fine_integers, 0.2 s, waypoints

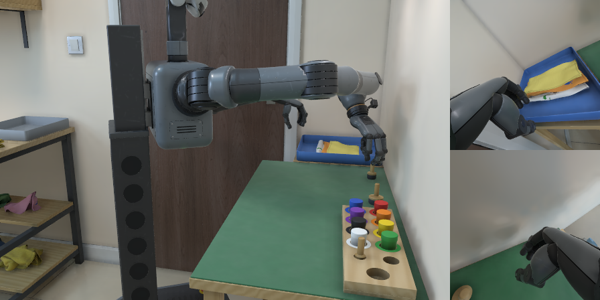R 607 -234 858, 2 -2 -100, 2 -100 2, 28, tips 16 24 123, 26 69 125, 6 69 125, -13 40 67. L 571 244 876, 17 0 -99, -99 4 -17, 37, tips 17 -20 124, 26 -73 125, 6 -73 125, -15 -73 121. Base. Camera -157 -1297 1220, 26 93 -26, 96 -27 -1
60723,-23406,85807,31190,320,386,2806,1637,2447,12337,2552,6908,12503,560,6900,12452,-1312,4039,6673,57075,24419,87582,-20893,21799,-1788,3662,1684,-2023,12373,2592,-7320,12479,560,-7349,12475,-1495,-7340,12102,0,0,0

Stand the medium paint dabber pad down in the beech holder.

62970,-20349,85687,31086,-321,888,2800,1647,2407,12339,2577,6909,12502,560,6883,12452,-1327,3995,6608,57064,24377,87611,-20805,21881,-1788,3678,1692,-2000,12375,2626,-7323,12477,560,-7355,12471,-1532,-7342,12099,4,-1,8
